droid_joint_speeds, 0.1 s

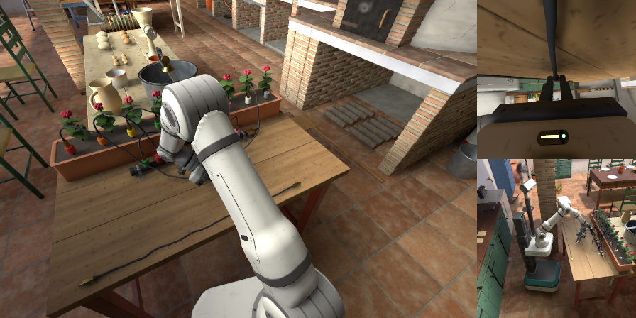R joints -24 45 99 -32 83 -22, 492 65 831, -34 -73 -59, 90 -43 1, 13. Torso joints 413. Base. Camera 3 132 1446, 68 -16 -71, -23 -97 0

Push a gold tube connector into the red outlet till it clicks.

[0.08, -0.57, 0.12, 0.23, -0.12, 0.28, 1.00, 0.000, 0.000, 0.000, 0.00]
